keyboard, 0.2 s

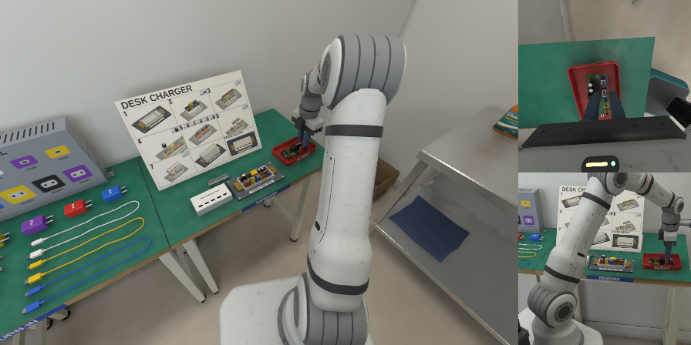R 169 532 646, 0 100 1, 57 1 -82, 19. Camera 1390, 0 74 67, 100 0 0

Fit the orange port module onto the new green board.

> f2 w1
